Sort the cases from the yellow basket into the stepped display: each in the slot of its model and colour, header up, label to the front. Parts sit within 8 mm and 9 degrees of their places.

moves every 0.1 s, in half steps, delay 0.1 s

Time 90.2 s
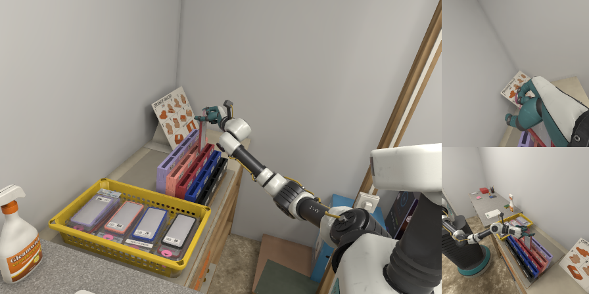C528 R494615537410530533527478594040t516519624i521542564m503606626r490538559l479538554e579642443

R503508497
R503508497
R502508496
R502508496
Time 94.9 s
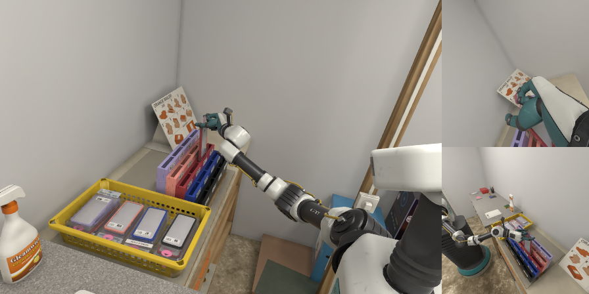C528 R496623539410529533528479594040t515519624i521542564m503607626r490538559l479538554e580644442

R505502506496500501500
R505500506494500500500
R505500506493500501500
R505502506
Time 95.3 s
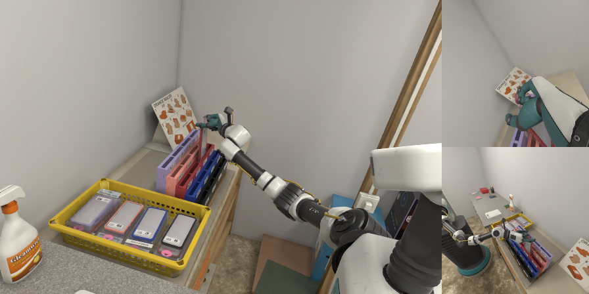C528 R496624541410530532528483594040t515519624i521542564m503607626r490538559l479538554e579643442

R507504505497500503500
R507504502
R507504502497500500500
R507506499
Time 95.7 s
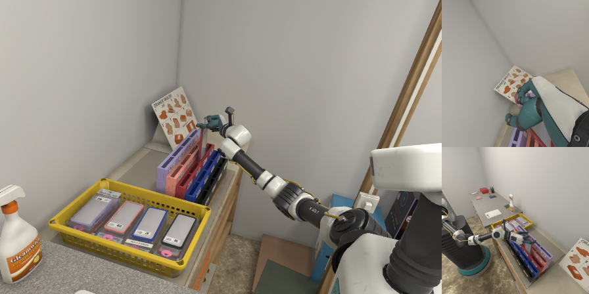C528 R497626543410529531528486595040t515519624i521542564m503607626r490538559l479538554e579643442

R507506496
R507508493
R506506495
R506508495
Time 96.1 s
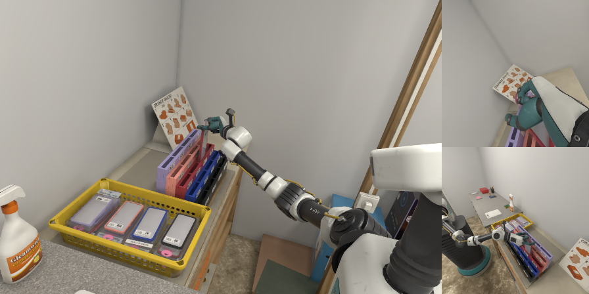C528 R498628543410530531528487595040t515519624i521542564m503607626r490538559l479538554e580643442

R504506496
R504508496
R503508495
R503510495
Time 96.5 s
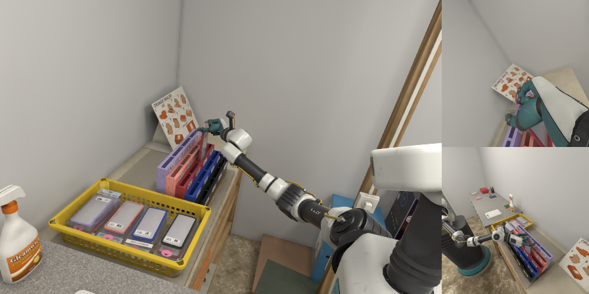C528 R498631543410530531528487595040t515519624i521542564m503607626r490538559l479538554e581644442

R503508495
R504508496
R504508496
R502508496
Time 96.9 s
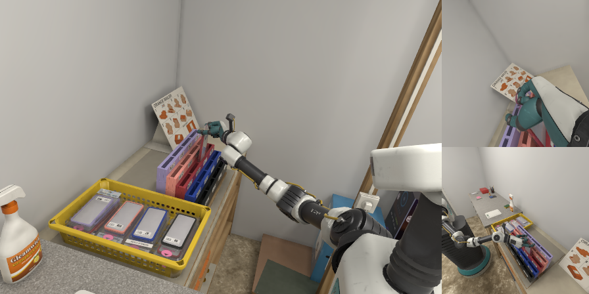C528 R499633543410530531528487595040t515519624i521542564m503607626r490538559l479538554e582645442

R502508496
R502504496
R502504496
R502502496
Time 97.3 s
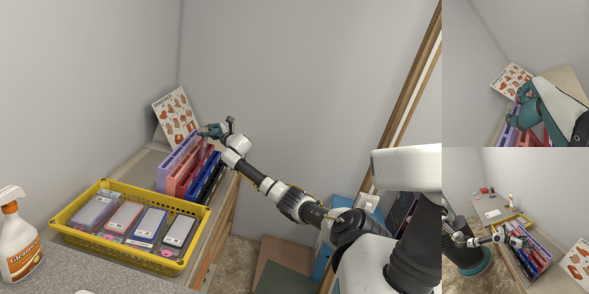C528 R499635543410530531528487595040t515519624i521542564m503607626r490538559l479538554e582646441

R502502496
R502502496
R502504496
hold
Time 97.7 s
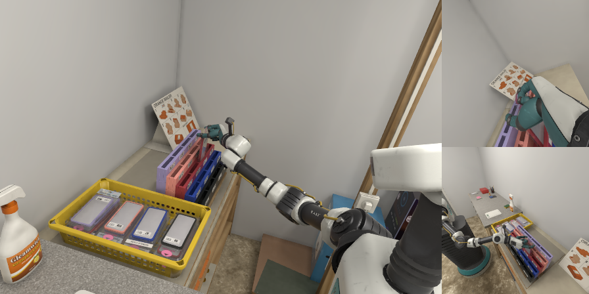C528 R499637543410530531528487595040t515519624i521542564m503607626r490538559l479538554e582646441

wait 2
Rt500488500m500506499
Rt500483499m500508498
Rt501484500m500509498
Rt500490500
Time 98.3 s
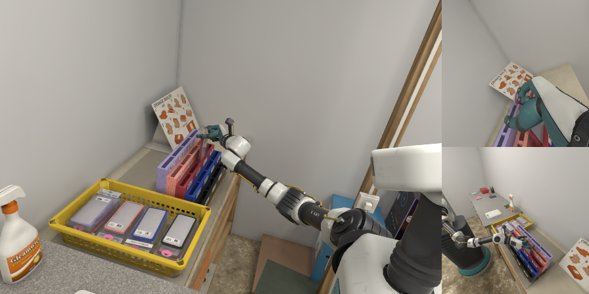C528 R499637543410530531528487595050t516511624i521542564m503611625r490538559l479538554e582647441

Rt499500500m501500500
Rt499504500
Rt499505500
hold
Rt500502500
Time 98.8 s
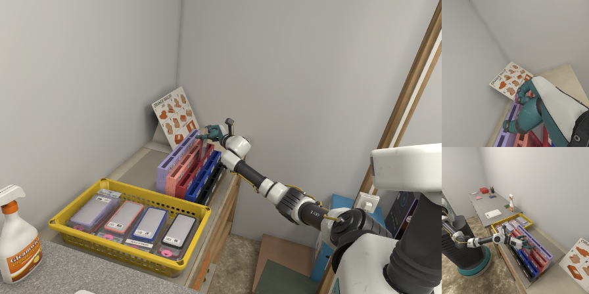C528 R499637543410530531528487595056t515507624i521542564m504614624r490538559l479538554e582647441

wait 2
R507476493
R515454492
R530430489
R536424481500498497500
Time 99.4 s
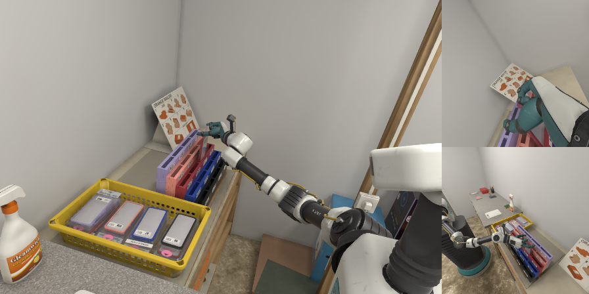C528 R500632542410530531529487595055t515508624i521542564m504614624r490538559l479538554e584645442

R519432464505492488500
R493452450507484478500
R468480443509478471500
R456498442507476469500
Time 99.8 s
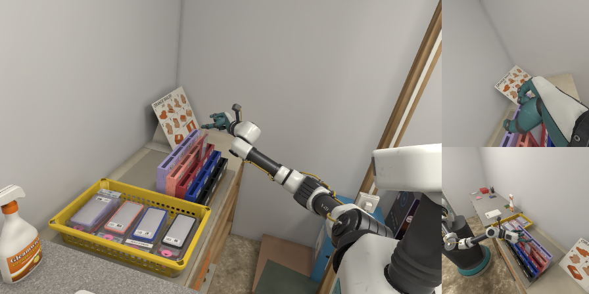C528 R502621535411538526520481596055t515508624i521542564m504614624r490538559l479538554e595637446

R451510442507476469500
R449516443509476471500
R451520445512476471500
R449524443510474469500
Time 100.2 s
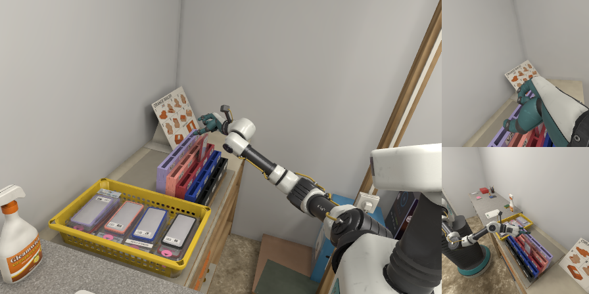C528 R492625524418555514499473596055t515508624i521542564m504614624r490538559l479538554e590639445

R452524443509476471500
R451524442509474471500
R454526442510474472500
R454528442510474472500
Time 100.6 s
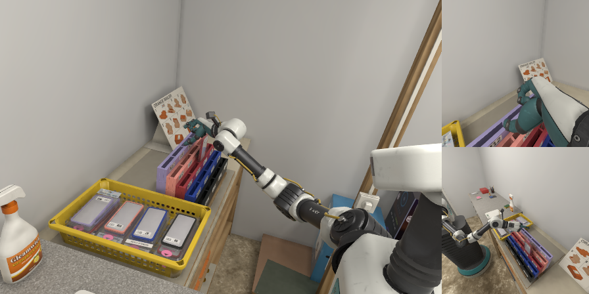C528 R482631512429570505476470592055t515508624i521542564m504614624r490538559l479538554e579644442

R455530441510474472500
R455530441510474472500
R455530441510474472500
R457530440509474474500
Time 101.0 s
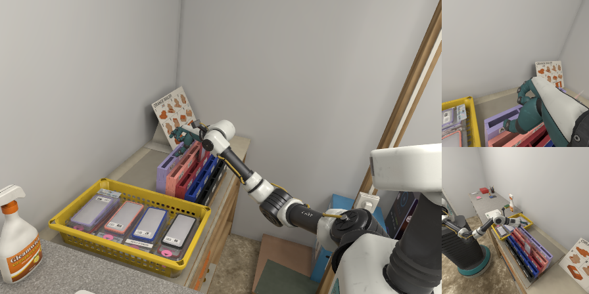C528 R473638501444583498454471584055t515508624i521542564m504614624r490538559l479538554e568647437

R458530438509474474500
R459532440509472474500
R460532437510472472500
R461532438510474475500
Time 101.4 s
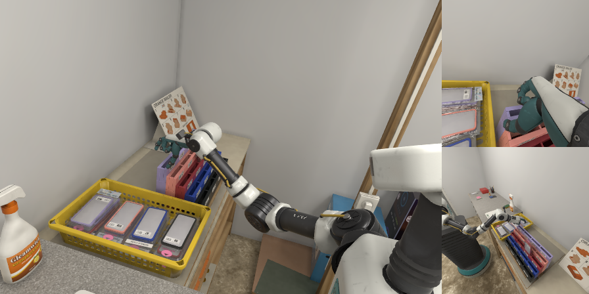C528 R465646489461592494434476572055t515508624i521542564m504614624r490538559l479538554e555648431

R461532436510472475500
R462532437510472475500
R464532436510472475500
R464534436510472475500
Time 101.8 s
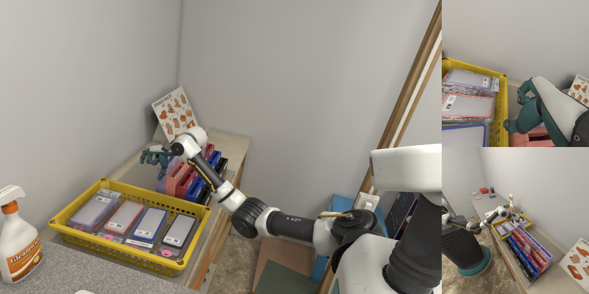C528 R458654477479598495418485556055t515508624i521542564m504614624r490538559l479538554e544648423

R468530440508474476500
R472526447508478479500
R478520458507482483500
R483516466505486488500
